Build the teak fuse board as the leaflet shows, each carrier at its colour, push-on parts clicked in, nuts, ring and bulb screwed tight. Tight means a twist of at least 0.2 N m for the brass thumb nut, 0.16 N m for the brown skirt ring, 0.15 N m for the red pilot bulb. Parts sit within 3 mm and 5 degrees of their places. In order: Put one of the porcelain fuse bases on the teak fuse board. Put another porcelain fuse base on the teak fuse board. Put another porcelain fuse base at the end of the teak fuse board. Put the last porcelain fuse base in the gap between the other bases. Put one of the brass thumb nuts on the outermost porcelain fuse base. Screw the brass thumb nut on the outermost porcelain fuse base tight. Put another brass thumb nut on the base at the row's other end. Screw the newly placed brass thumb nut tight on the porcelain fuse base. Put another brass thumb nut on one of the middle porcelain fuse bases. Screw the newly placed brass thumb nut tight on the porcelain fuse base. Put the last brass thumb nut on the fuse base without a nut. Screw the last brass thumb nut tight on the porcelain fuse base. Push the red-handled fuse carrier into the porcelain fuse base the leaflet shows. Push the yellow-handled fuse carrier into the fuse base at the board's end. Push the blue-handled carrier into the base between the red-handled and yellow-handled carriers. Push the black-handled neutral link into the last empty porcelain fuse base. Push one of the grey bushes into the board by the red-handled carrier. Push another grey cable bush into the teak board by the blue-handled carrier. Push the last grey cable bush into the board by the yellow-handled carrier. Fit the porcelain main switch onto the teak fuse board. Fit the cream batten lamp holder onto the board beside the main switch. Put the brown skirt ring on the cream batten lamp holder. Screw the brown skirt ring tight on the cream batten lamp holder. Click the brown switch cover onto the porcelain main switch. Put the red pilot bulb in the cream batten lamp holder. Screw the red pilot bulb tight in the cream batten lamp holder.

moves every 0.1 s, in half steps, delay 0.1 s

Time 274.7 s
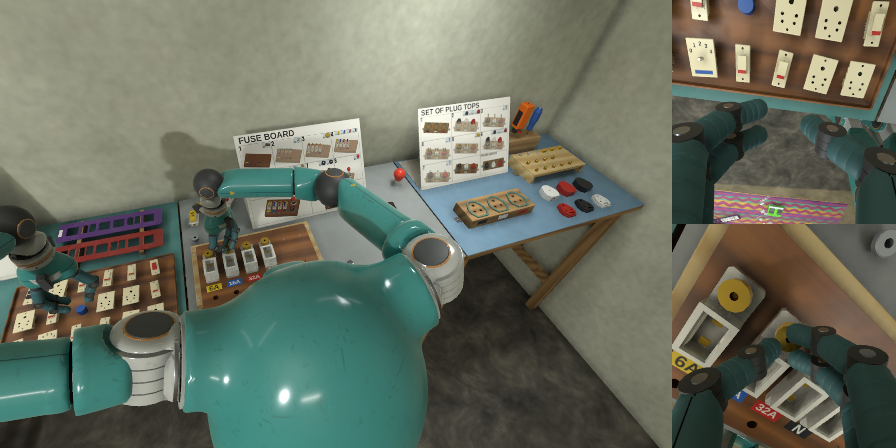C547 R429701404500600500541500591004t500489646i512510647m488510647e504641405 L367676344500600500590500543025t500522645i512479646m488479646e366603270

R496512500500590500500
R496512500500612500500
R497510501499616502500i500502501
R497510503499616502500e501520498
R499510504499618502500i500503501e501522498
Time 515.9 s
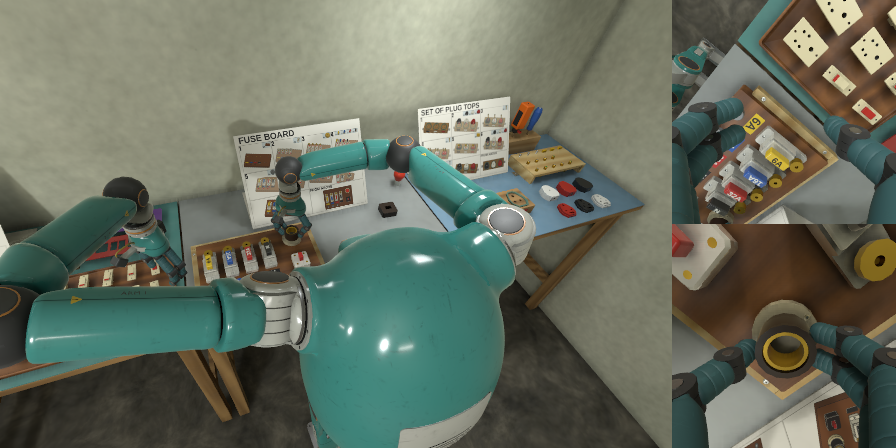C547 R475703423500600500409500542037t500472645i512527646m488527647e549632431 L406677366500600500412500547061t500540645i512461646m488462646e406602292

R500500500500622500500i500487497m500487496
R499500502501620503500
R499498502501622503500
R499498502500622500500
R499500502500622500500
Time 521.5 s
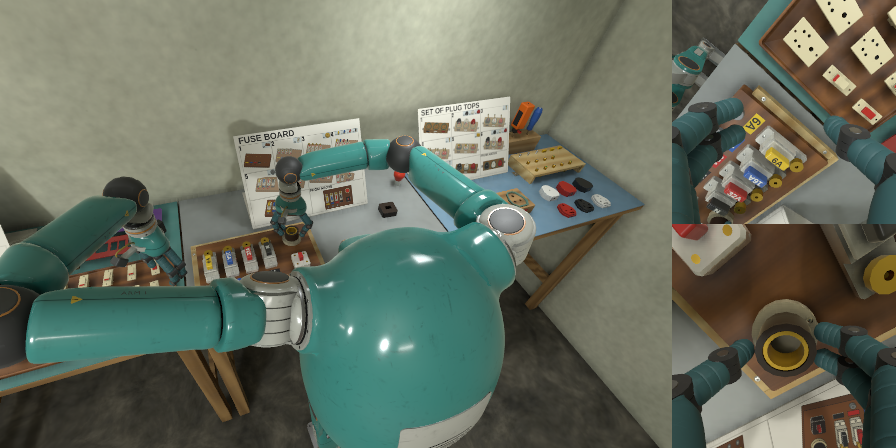C547 R475703423500600500402500519043t500469646i512530647m488530647e549632431 L406677366500600500412500547061t500540645i512461646m488462646e406602292

Rt500505500i500494500m500495500
Rt500501500i500498500m500495500
R500500500500508500500t500504499i500497499m500497499
R500502500500550500500t500511497i500492498m500492498
R500502500500594500500t500517494i500488496m500488496
R500500500500616500500t500517494i500488496m500488496
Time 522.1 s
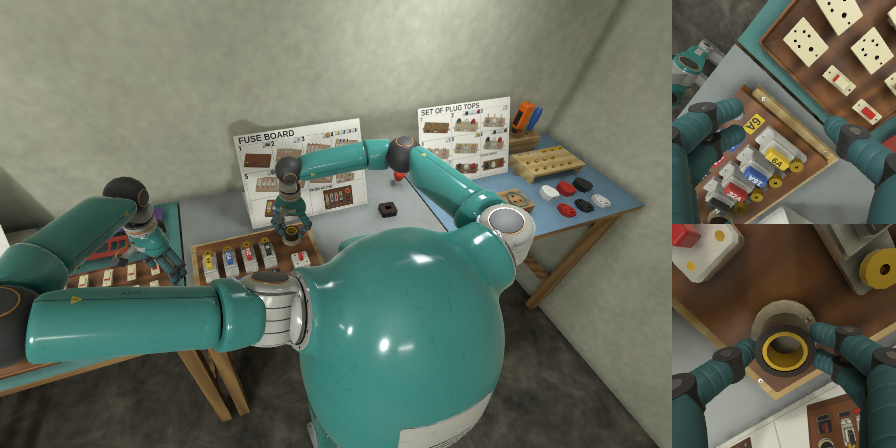C547 R475703423500600500409500542037t500472645i512527647m488527647e549632431 L406677366500600500412500547061t500540645i512461646m488462646e406602292

R500500500502620501500t500517495i500487497m500487497
R500500500502622501500
R499498502499620502500
R499500502499622502500
R499500502500624500500
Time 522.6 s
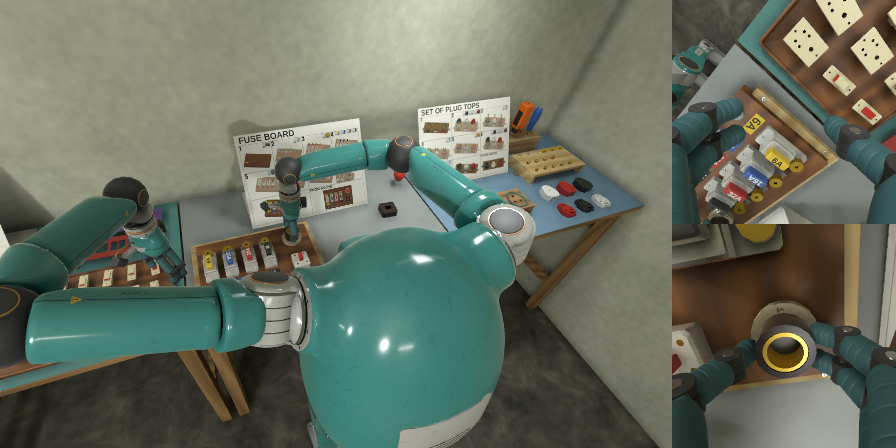C547 R475703423500600499497501600036t500472645i512526647m488526647e549632431 L406677366500600500412500547061t500540645i512461646m488462646e406602292

R499500502502622501500
R499500502502622501500
R499500502499622502500
R499500504499622502500
R499500504500622500500
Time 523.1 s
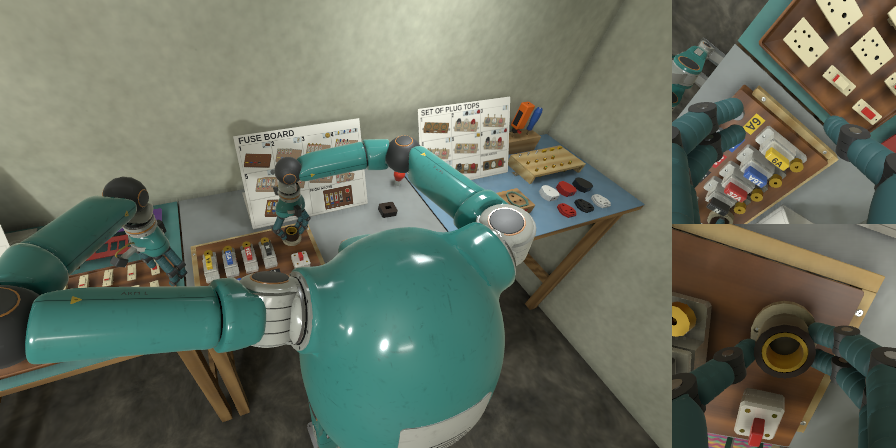C547 R475703423500600500583500555036t500472645i512526647m488526647e549632431 L406677366500600500412500547061t500540645i512461646m488462646e406602292

R500500504502622501500
R501500503502622501500
R501500503500622500500
R500500504499622502500
R501500503501622503500
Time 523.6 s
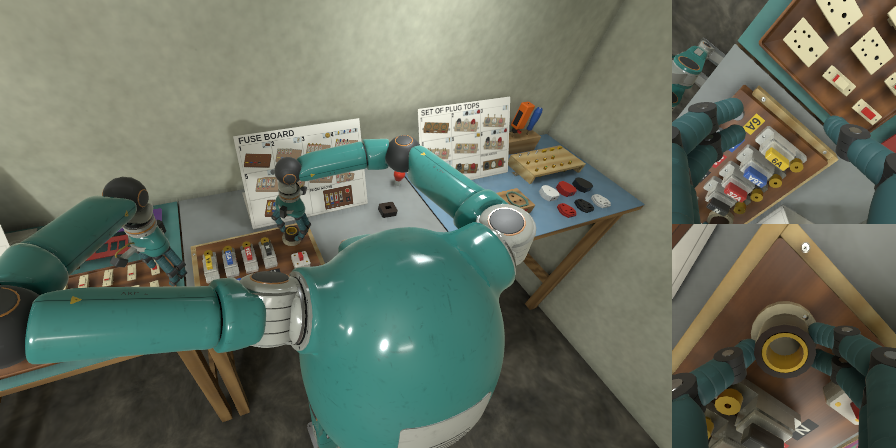C547 R475703423500600500586500449036t500472645i512526647m488526647e548631431 L406677366500600500412500547061t500540645i512461646m488462646e406602292

R503500503502622501500
R503500503500622500500
R503498503500622500500
R504498501500622500500
R502500501502622501500
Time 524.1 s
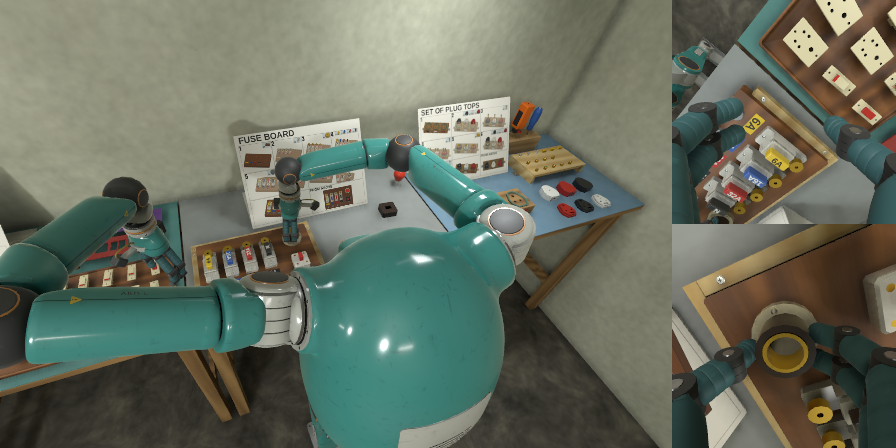C547 R475703423500600500492500400036t500473645i512526647m488526647e548631431 L406677366500600500412500547061t500540645i512461646m488462646e406602292

R502500501502614501500e500488500
R502498501500574500500
R502498501500528500500
hold
hold
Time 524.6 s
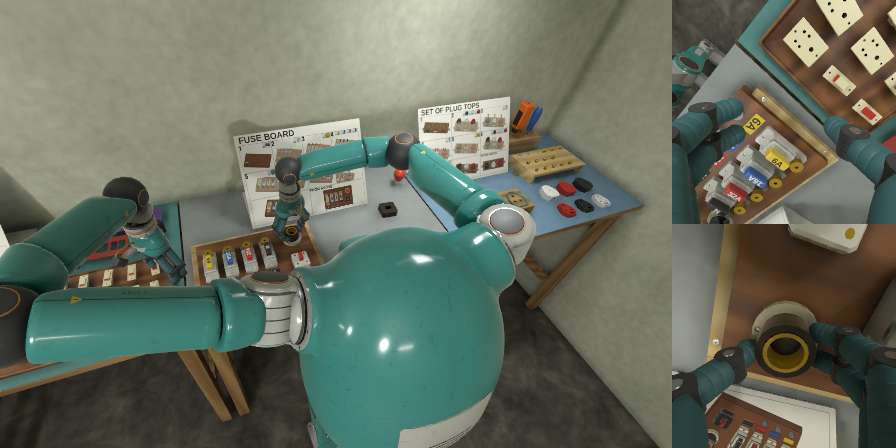C547 R475703423500600500425500434036t500473645i512526647m488526647e548629431 L406677366500600500412500547061t500540645i512461646m488462646e406602292

Rt500512496i500490497m500490497
R502498501500492500500t500504499i500497499m500496499
R500496500500450500500t500499500i500501500m500501500
R500496500501406498500t500498500i500502500m500502500
R500498500501384498500t500497500i500502500m500503500
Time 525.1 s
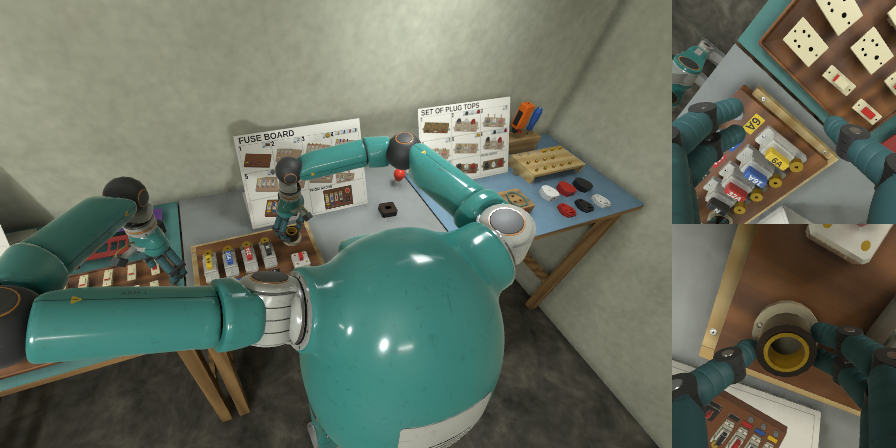C547 R475703424500600500452500412040t500471645i512529647m488529647e548629431 L406677366500600500412500547061t500540645i512461646m488462646e406602292

R500500500501380498500t500496500i500503500m500504500
R500502500500378500500t500494500i500506500m500506500
R498500499500380500500t500495500
R498500499501380498500t500496500
R498500499501378498500
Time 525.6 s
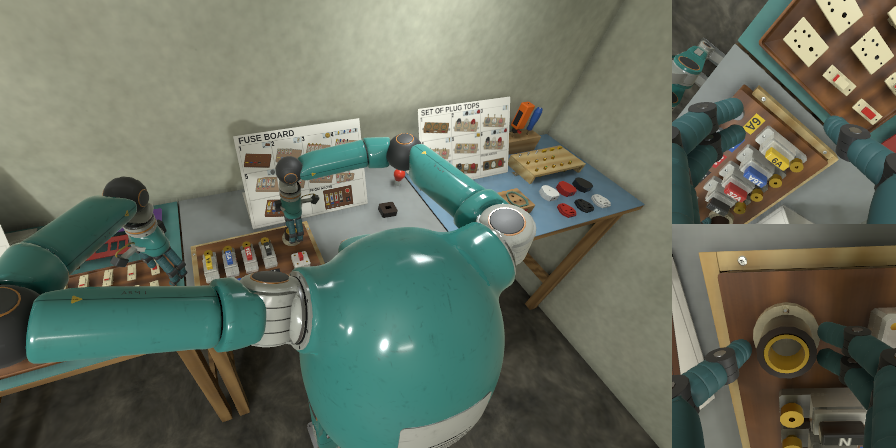C547 R475703424499600500548501412052t500465645i512534647m488534647e549630431 L406677366500600500412500547061t500540645i512461646m488462646e406602292

R500500500499380497500
R500500500498378499500
R499500497500378500500
R501500498500378500500
R501500498500378500500
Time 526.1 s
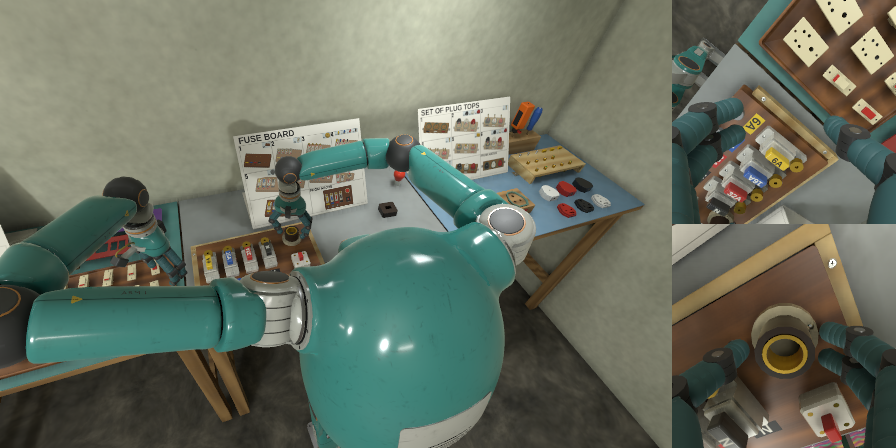C547 R475703423500600500600500505054t500464645i512535647m488535647e549631431 L406677366500600500412500547061t500540645i512461646m488462646e406602292

R500500500500382500500
R500500500501380498500
R500500500501380498500
R501500498500380500500
R503500499500380500500
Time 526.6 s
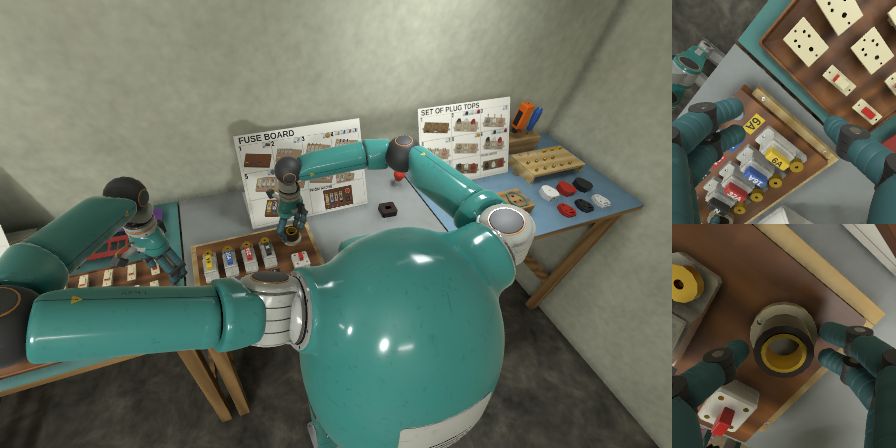C547 R475703423500600500540500592054t500464645i512535647m488535647e548631431 L406677366500600500412500547061t500540645i512461646m488462646e406602292

R502500501501378498500
R501500503501380498500
R500500500499380497500
R500500500498388499500t500504500i500495499m500495499
R500500500500430500500t500505500m500495500
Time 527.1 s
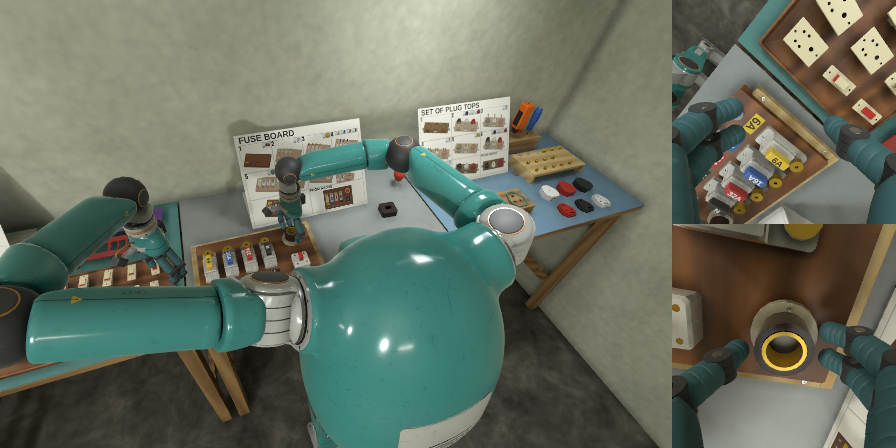C547 R475703423501600500436501577054t500464645i512535647m488535647e549632431 L406677366500600500412500547061t500540645i512461646m488462646e406602292

R502502501500474500500t500505500i500495500m500495500
Rt500505500i500495500m500495500
Rt500505500i500496500m500495500
Rt500505500i500495500m500495500
Rt500501500i500495500m500498500
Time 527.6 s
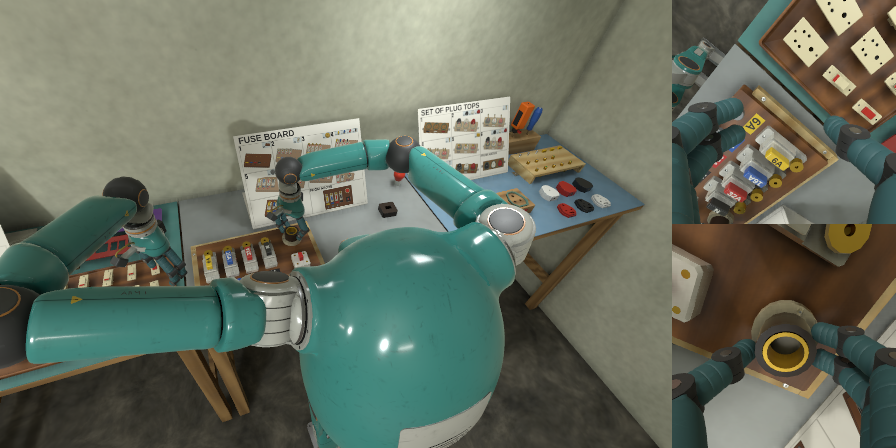C547 R475703423500600500421500561040t500471646i512528646m488528647e549632431 L406677366500600500412500547061t500540645i512461646m488462646e406602292

R500500500500506500500t500504499i500497499m500497499
R500500500500542500500t500510497i500493498m500492498
R500500500500580500500t500517495i500489497m500488497
R498500499502598501500t500517495i500489497m500488497
R498500499502600501500t500517495i500488497m500487497
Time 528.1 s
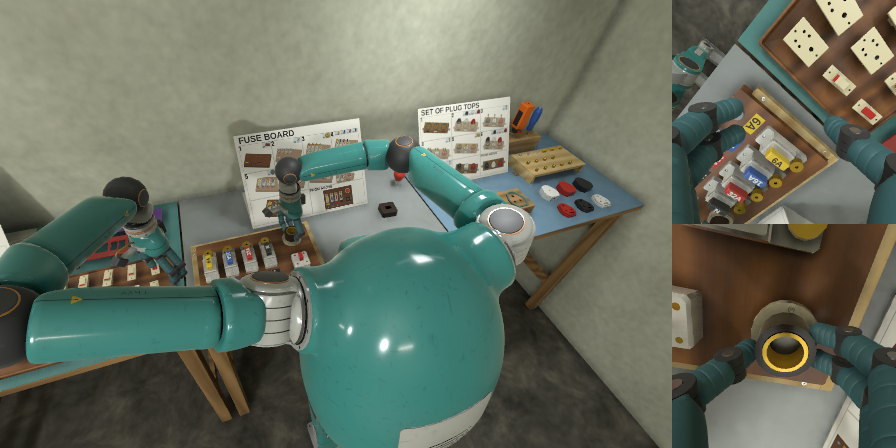C547 R475703423501600500459500591036t500473645i512526646m488526646e549632431 L406677366500600500412500547061t500540645i512461646m488462646e406602292

R497500501499602502500i500488497
R499500502499602502500
R499500502500602500500
R499500502502600501500
R499500504502600501500
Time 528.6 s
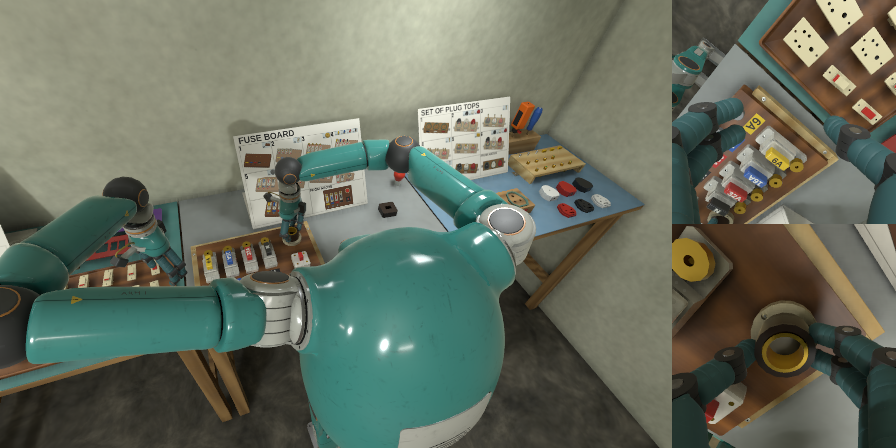C547 R475703423500600499540501592036t500473645i512526646m488526647e549632431 L406677366500600500412500547061t500540645i512461646m488462646e406602292

R499500504499602502500
R499500504499602502500
R499500504500596500500
R500500504500562500500
hold
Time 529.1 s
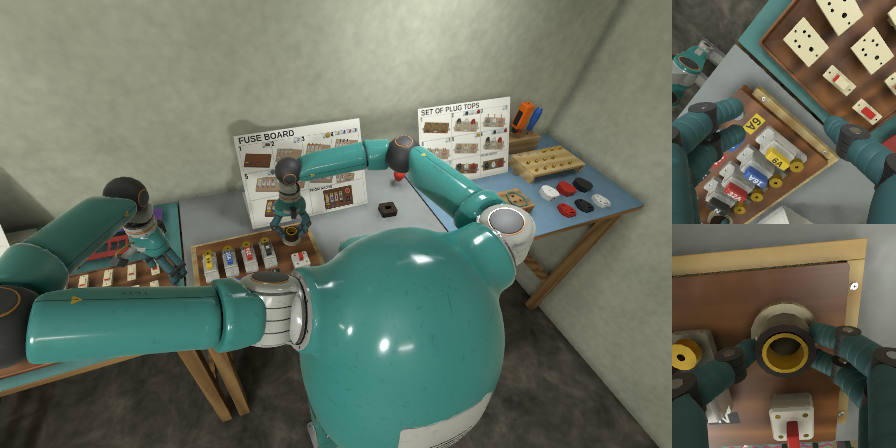C547 R475703423500600499597500525036t500473645i512526646m488526647e549632431 L406677366500600500412500547061t500540645i512461646m488462646e406602292

R500498504502504501500
hold
hold
R500500504500514500500
R500500504500530500500
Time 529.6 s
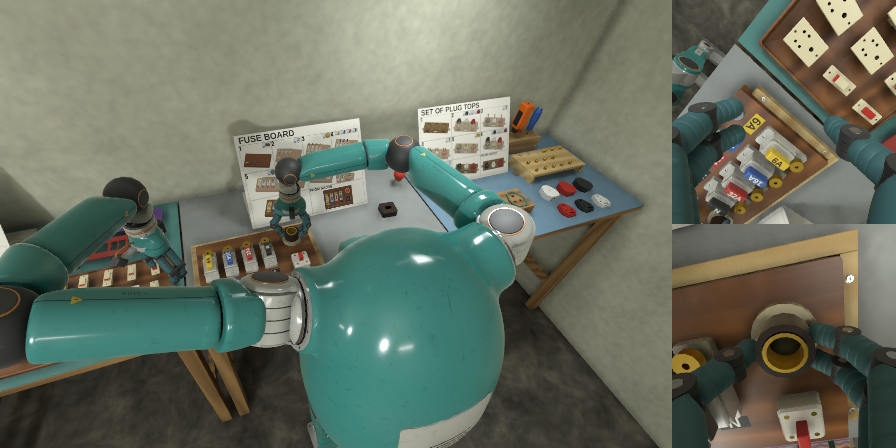C547 R475703423500600500598501521036t500473645i512526646m488526647e549632431 L406677366500600500412500547061t500540645i512461646m488462646e406602292

R500498504500538500500
R500498504500538500500
R500500504500538500500
R500500504502540501500
R500498504502538501500
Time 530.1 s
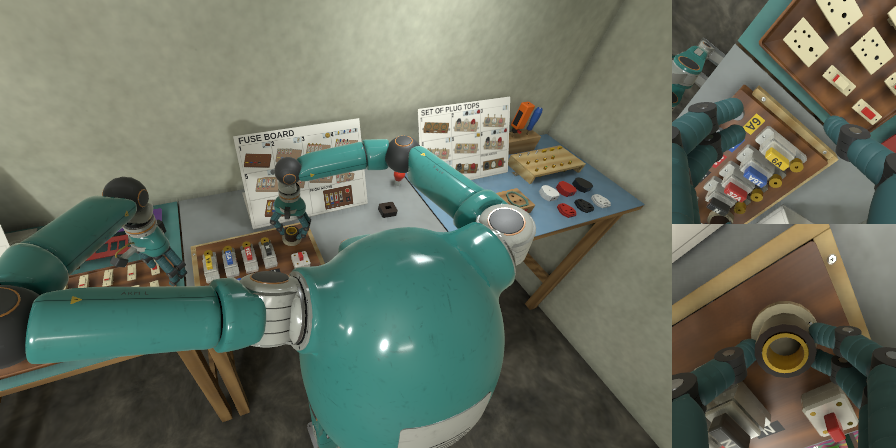C547 R475703423500600500599500483036t500473645i512526646m488526647e548632431 L406677366500600500412500547061t500540645i512461646m488462646e406602292

R500498504500538500500
R500498504500538500500
R503498503500538500500
R503498503502538501500
R503500503502538501500
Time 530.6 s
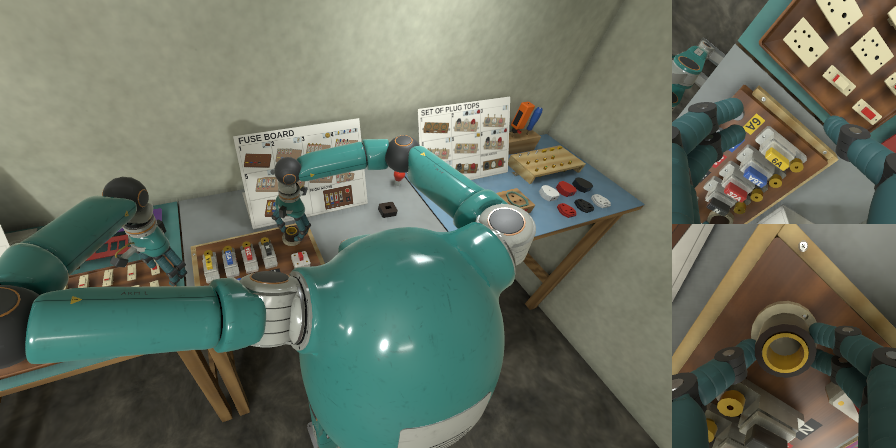C547 R475703423500600500588500453036t500473645i512526646m488526647e548631431 L406677366500600500412500547061t500540645i512461646m488462646e406602292

R503498503500538500500
R503498503500538500500
R501498503500540500500
R503498503500540500500
R503498503500538500500
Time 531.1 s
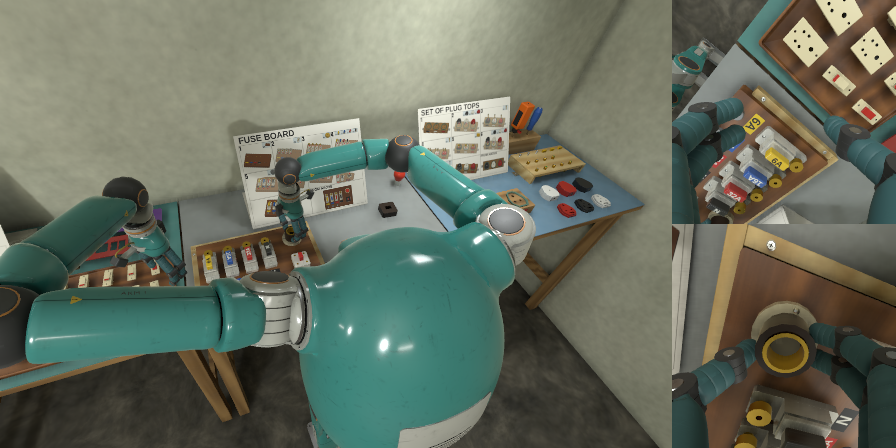C547 R475703423500600500567500425036t500473645i512526646m488526647e548631431 L406677366500600500412500547061t500540645i512461646m488462646e406602292

R503498503500536500500
R501498503502528501500
R501498503502520501500
R500500500500498500500
hold
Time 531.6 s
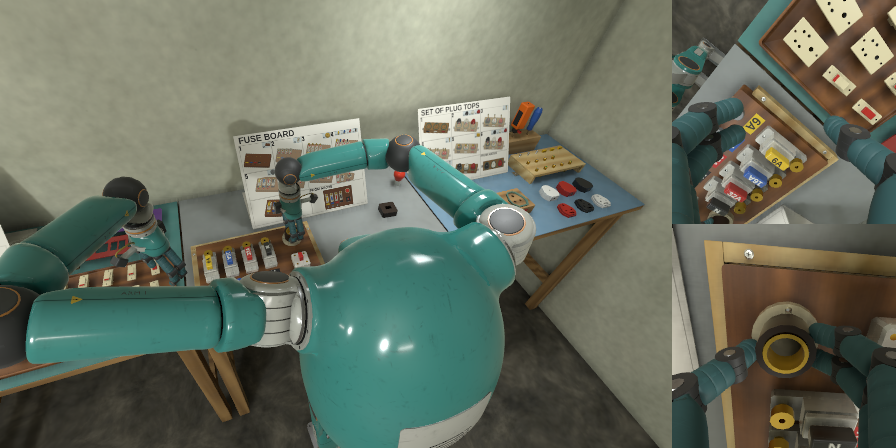C547 R475703423500600500547501412035t500473645i512526646m488526647e548631431 L406677366500600500412500547061t500540645i512461646m488462646e406602292

hold
hold
hold
R502500501500506500500
R503500503500512500500
R503500503500514500500
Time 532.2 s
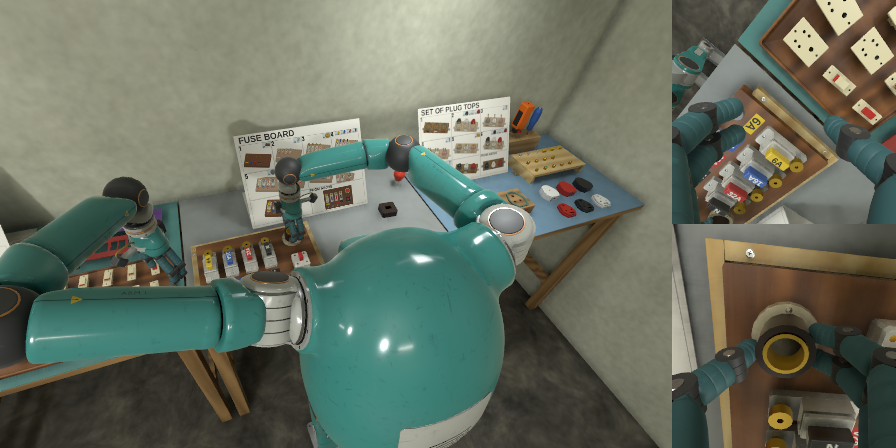C547 R475703423500600500547500412035t500473645i512526646m488526647e549631431 L406677366500600500412500547061t500540645i512461646m488462646e406602292

R503500503500514500500
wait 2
R501498503t500512497i500491498m500490497
Rt500504499i500497499m500496499
Rt500499500i500501500m500501500
R502494501t500498500i500502500m500502500
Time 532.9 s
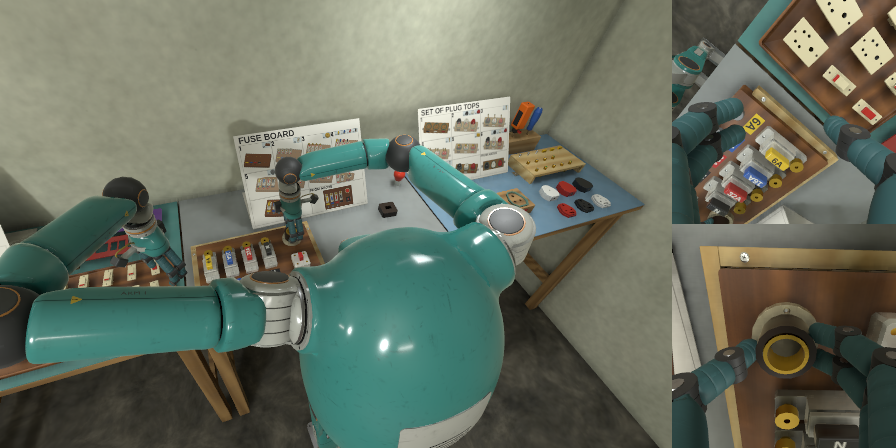C547 R475703424500600500542500409037t500473645i512527646m488527647e549631431 L406677366500600500412500547061t500540645i512461646m488462646e406602292

R502480501500502500500t500497500i500503500m500503500
R504466501500504500500t500499500i500501500m500499500
R521456512500514500500t500495500i500505500m500504500
R547456524500528500500t500487500i500513500m500512500
R579468540500548500500t500485500i500514500m500515500
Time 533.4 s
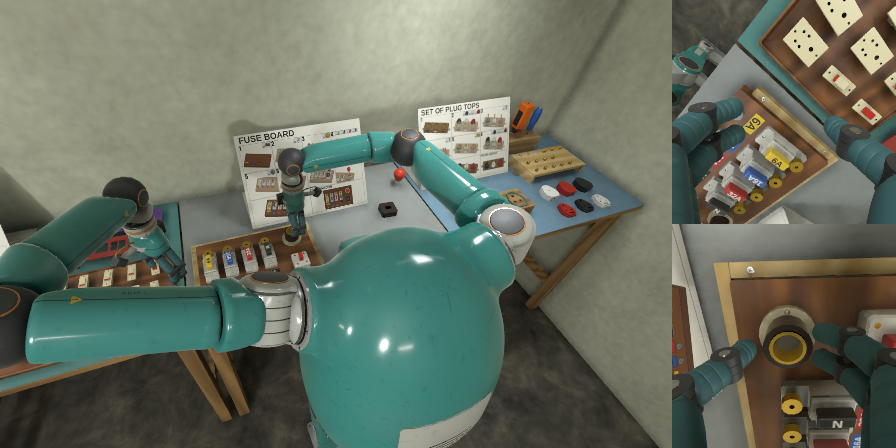C547 R480694427500600500532500405050t500466646i512533647m488533647e554626434 L406677366500600500412500547061t500540645i512461646m488462646e406602292

R598488551500560500500i500511500m500511499
R609502558498564499500
R609508558498566499500
R609508556500568500500
R609510556500566500500
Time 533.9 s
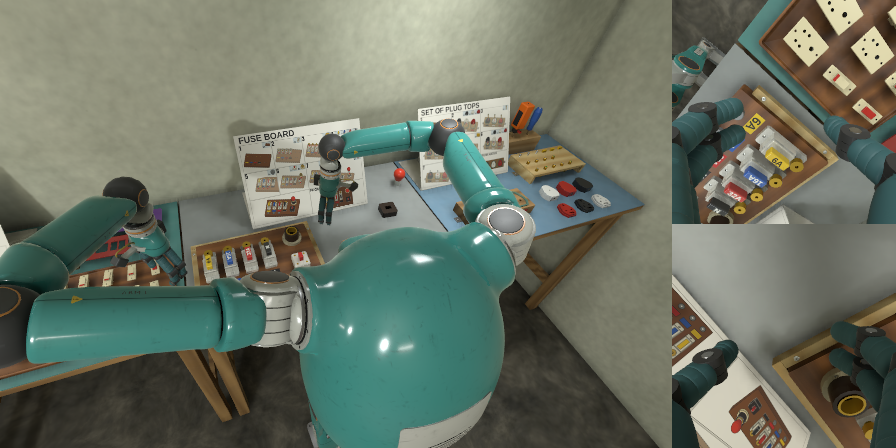C547 R508694441499600500473500404071t500455645i512544647m488544646e582623441 L406677366500600500412500547061t500540645i512461646m488462646e406602292

R609512556498564499500
R611512558498566499500
R609512558500566500500
R609512558501566498500
R602514553501562498500e575494481
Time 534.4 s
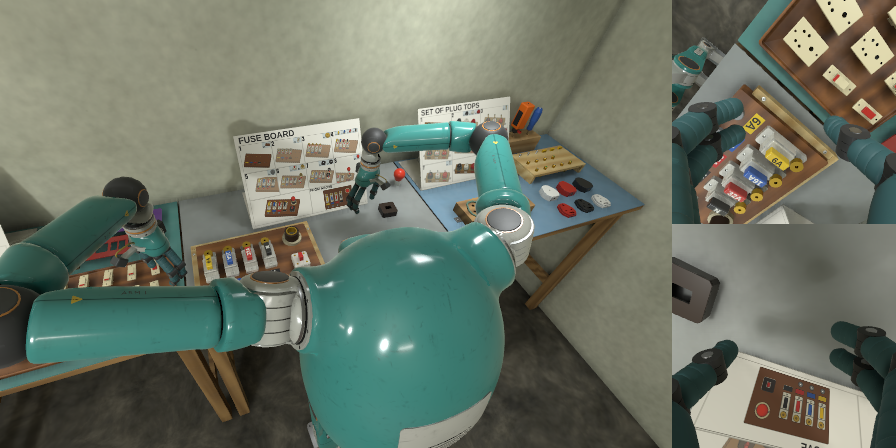C547 R534697455499600500427500432071t500455645i512544647m488544646e604623440 L406677366500600500412500547061t500540645i512461646m488462646e406602292

R597516549500558500500e565494479
R577516539500548500500
R559516530500536500500
R536516518500522500500
R517512511500510500500
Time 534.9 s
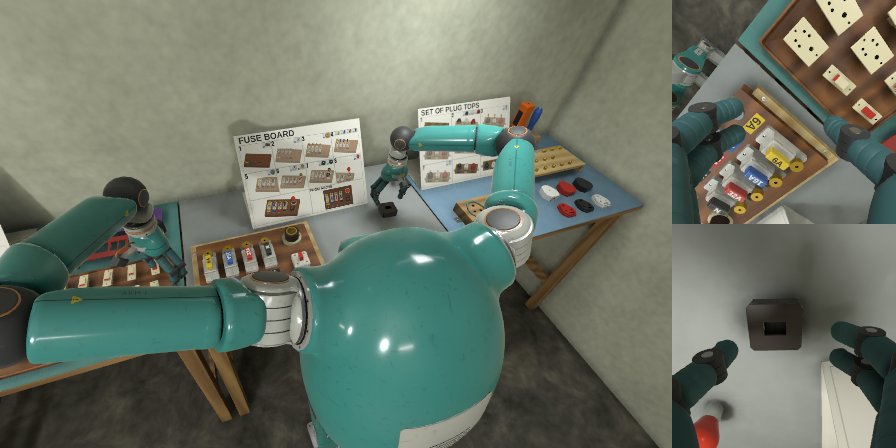C547 R555701466500600500405500470071t500455645i512544647m488544646e620623435 L406677366500600500412500547061t500540645i512461646m488462646e406602292

R507508505
hold
hold
hold
R497506501
R497518501
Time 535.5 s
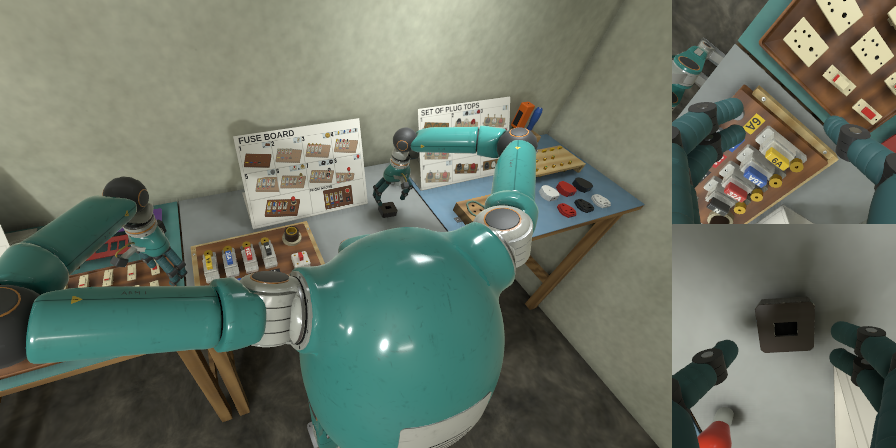C547 R556703467500600500404500472071t500455645i512544647m488544646e621624434 L406677366500600500412500547061t500540645i512461646m488462646e406602292

R499532502501500498500
R499540502
R499540502
R500532500
R500522500
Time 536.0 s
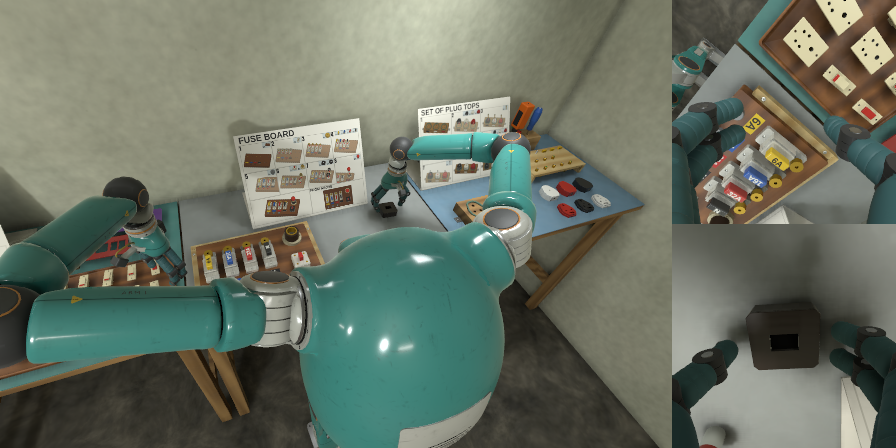C547 R556711467500600500404500472071t500455645i512544647m488544646e619628435 L406677366500600500412500547061t500540645i512461646m488462646e406602292

R500514500
R500506500
hold
hold
R500502500t500504500i500496500m500496500
Rt500505500i500495500m500495500
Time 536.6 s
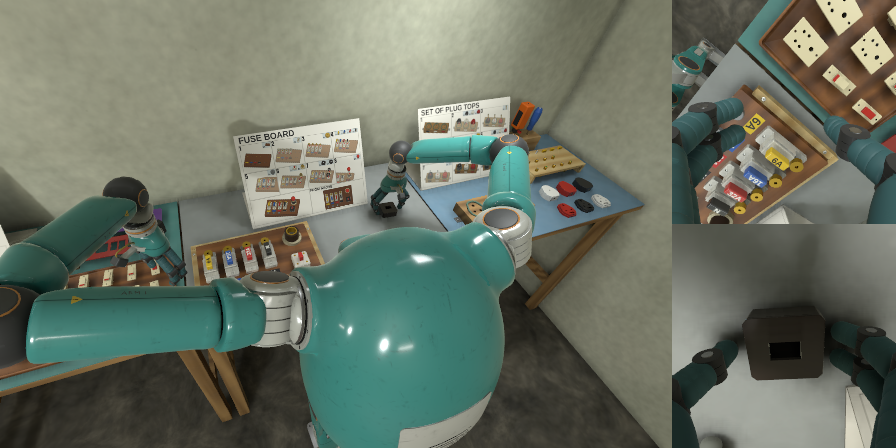C547 R556714467500600500404500473071t500455645i512544647m488544646e619630435 L406677366500600500412500547061t500540645i512461646m488462646e406602292

R500502500t500505500i500495500m500495500
Rt500505500i500495500m500495500
Rt500505500i500495500m500495500
Rt500505500i500495500m500495500
Rt500505500i500495500m500495500
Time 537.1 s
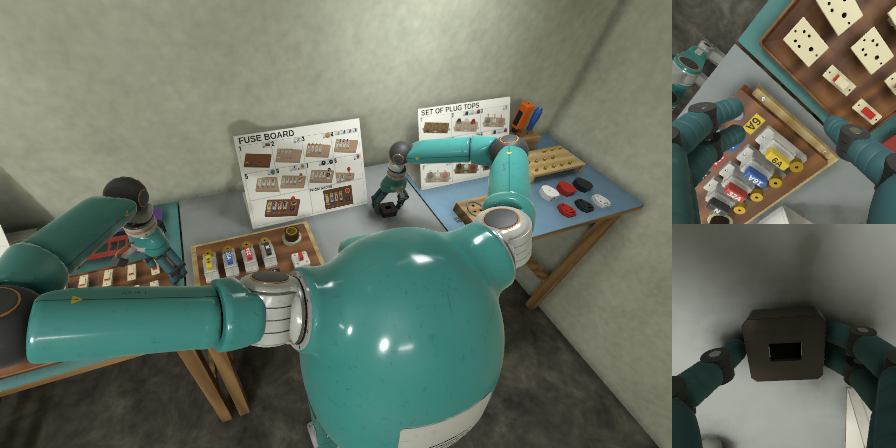C547 R556714467500600500404500473056t500463645i512536647m488537646e619630435 L406677366500600500412500547061t500540645i512461646m488462646e406602292

Rt500505500i500495500m500495500
Rt500506499i500496499
Rt500519495i500486497m500486497
Rt500532489i500476494m500476494
Rt500535486i500472492m500473492
Rt500536486i500471491m500471492
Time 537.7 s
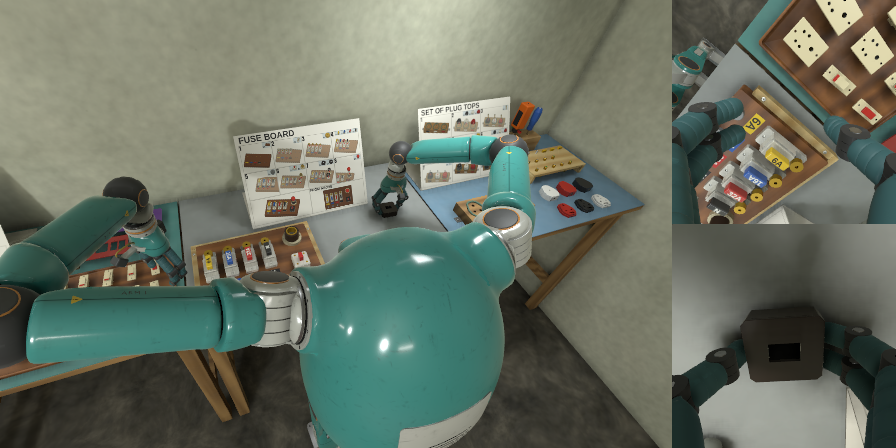C547 R556714467500600500404500473049t500467645i512534646m488534646e619630435 L406677366500600500412500547061t500540645i512461646m488462646e406602292

hold
hold
R498484499
R493468495500496500500
R474456478500482500500
R453454455500466500500
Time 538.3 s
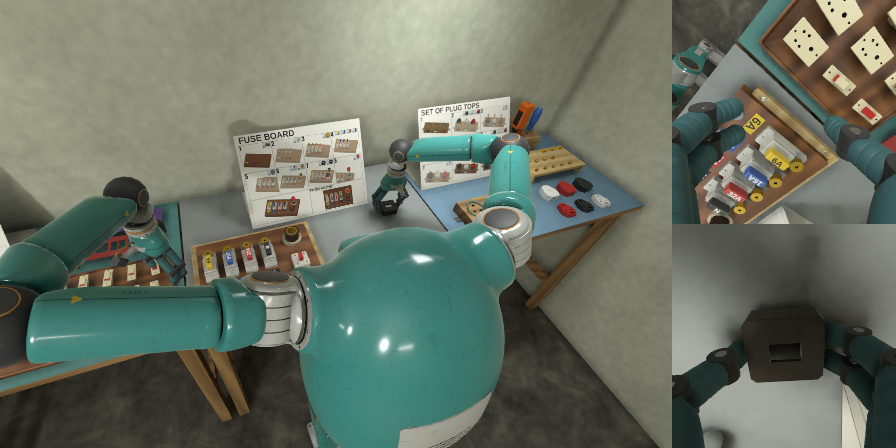C547 R555711467500600500404500471049t500467645i512534646m488534646e619628435 L406677366500600500412500547061t500540645i512461646m488462646e406602292

R428458435500452500500
R412466422500442500500e447482517
R405472416498438499500
R404476413498438499500
R404480413500440500500
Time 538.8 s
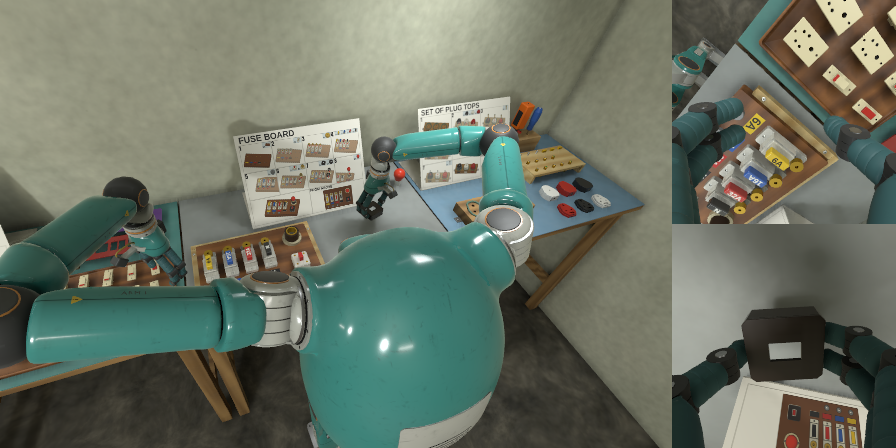C547 R534700447500600500430500429049t500467645i512534646m488534646e604624439 L406677366500600500412500547061t500540645i512461646m488462646e406602292

R404482413500440500500
R404480413500440500500
R403480411498438499500e394492499
R402482412498438499500e390490491
R405484416499440502500
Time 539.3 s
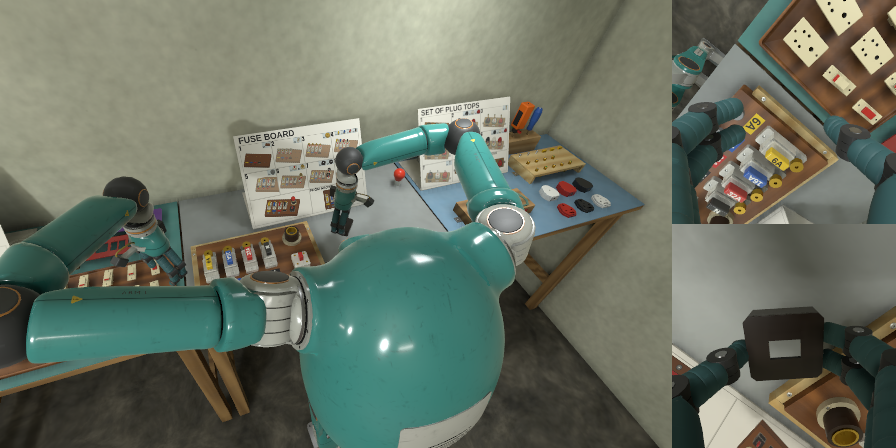C547 R509695423500600500480501402049t500467645i512534646m488534646e577622440 L406677366500600500412500547061t500540645i512461646m488462646e406602292

R409486417499442502500
R415488424500448500500
R432494436500456500500
R448498451499466502500
R466504470499480502500
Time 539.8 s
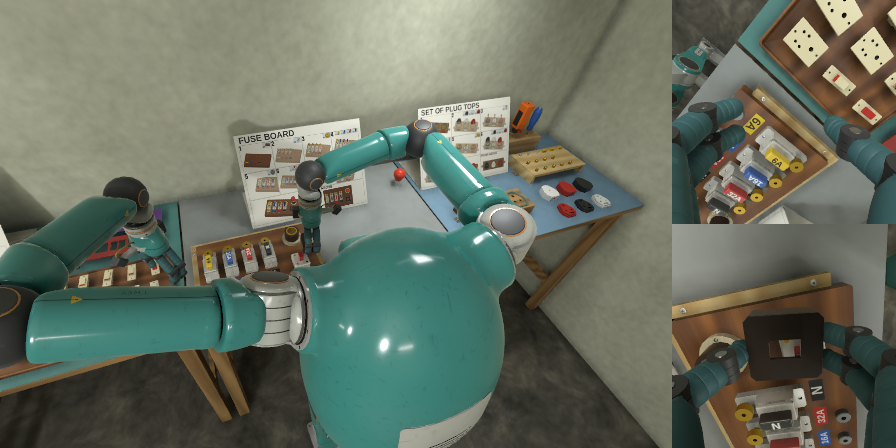C547 R489692405500600500524500403049t500467645i512534646m488534646e556622434 L406677366500600500412500547061t500540645i512461646m488462646e406602292

R482508485499490502500
R492506493
hold
hold
hold
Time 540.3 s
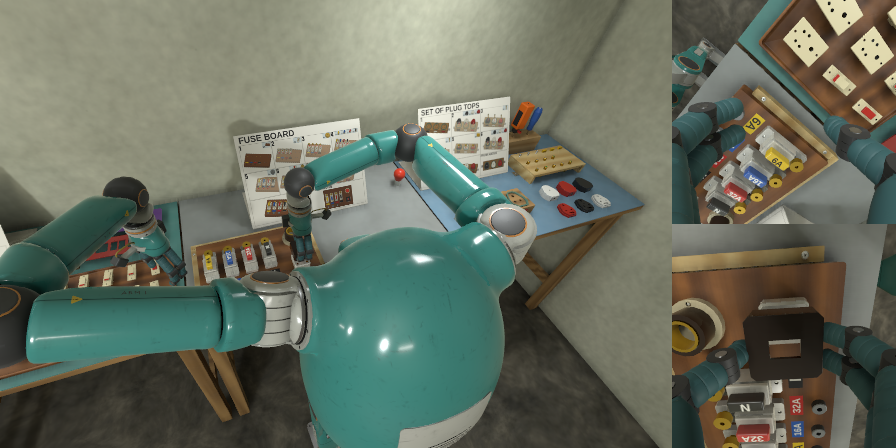C547 R484693400499600500534500406049t500467645i512534646m488534646e551624432 L406677366500600500412500547061t500540645i512461646m488462646e406602292

hold
hold
R502502501
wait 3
R500500500501500496500
R498502499501498492500
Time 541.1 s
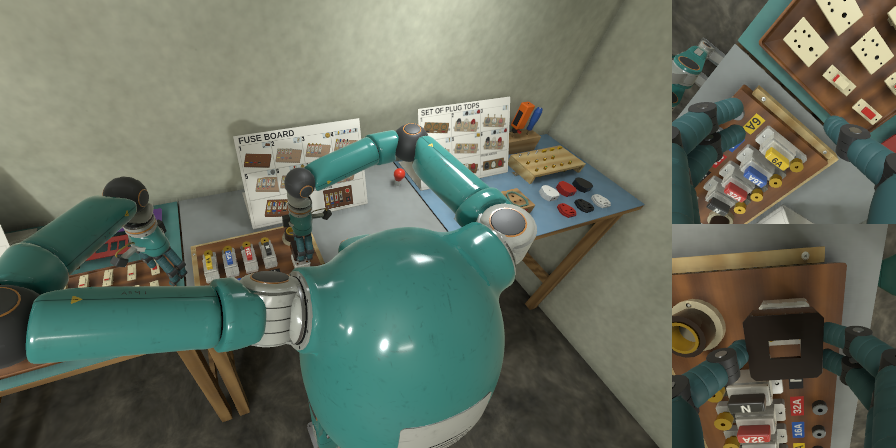C547 R484694400500600500534500406049t500467645i512534646m488534646e551624432 L406677366500600500412500547061t500540645i512461646m488462646e406602292

R496504499500498489500
R496506499500498487500
R496506499
R498508499501500496500
R500510500
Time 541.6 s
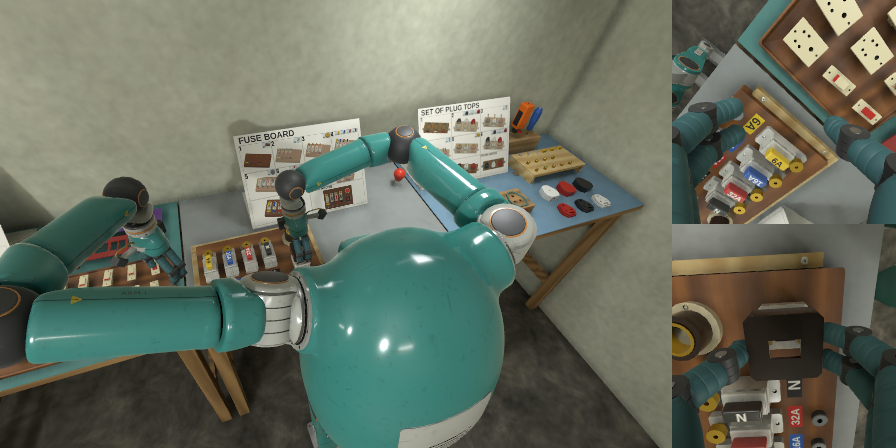C547 R483695400508600501535498406049t500467645i512534646m488534646e546624429 L406677366500600500412500547061t500540645i512461646m488462646e406602292

R500512500
R500512500
R500510500
R500510500
R500510500
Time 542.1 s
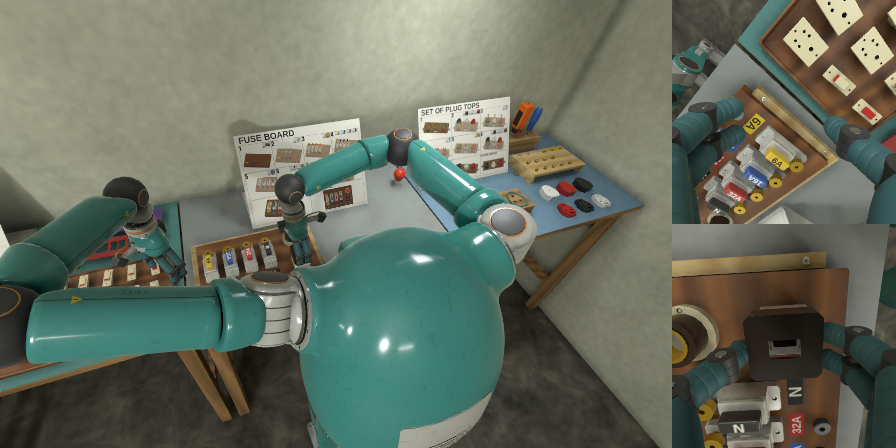C547 R483698400508600501535498406049t500467645i512534646m488534646e546626429 L406677366500600500412500547061t500540645i512461646m488462646e406602292

R500510500
R500510500
R500510500
R500512500t500534487m500471491
R500512500
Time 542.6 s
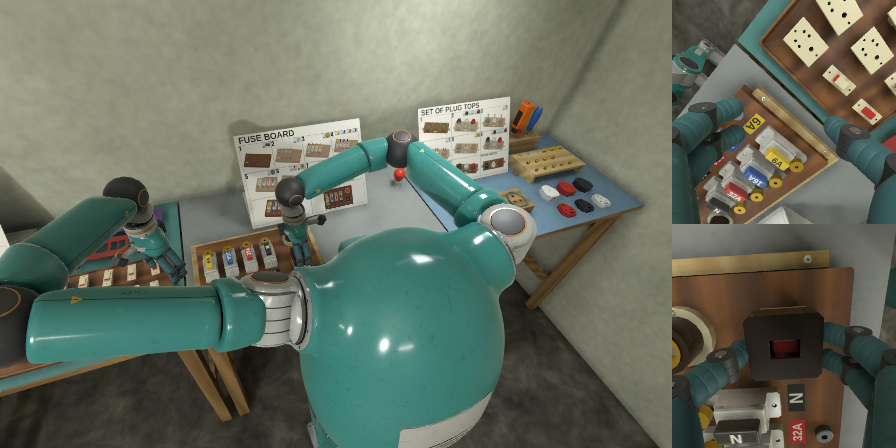C547 R483700400508600501535498406049t500467645i512534646m488534646e546627429 L406677366500600500412500547061t500540645i512461646m488462646e406602292

R500510500
R500510500
R500510500
R500510500
R500510500
